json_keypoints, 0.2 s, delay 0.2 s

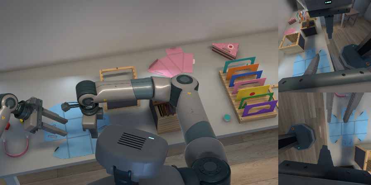R 537 6 206, -4 -2 -100, 95 -32 -3, 0. L 602 115 212, -14 -69 -71, -98 20 0, 46. Base. Camera -379 115 1658, 58 -18 -79, -30 -96 0
{"right": {"points": [540.9, 8.8, 325.9, 527.0, 9.5, 206.3, 546.0, 3.1, 205.7]}, "left": {"points": [618.1, 197.3, 297.9, 569.3, 121.1, 212.4, 634.0, 108.1, 212.5]}, "base": [0.0, 0.0, 0.000]}

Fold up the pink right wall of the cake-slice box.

{"right": {"points": [541.8, 5.8, 325.4, 527.8, 7.0, 205.8, 546.8, 0.5, 205.2]}, "left": {"points": [619.3, 193.7, 298.7, 570.4, 118.2, 212.7, 635.1, 105.2, 212.6]}, "base": [19.2, -46.1, 0.007]}
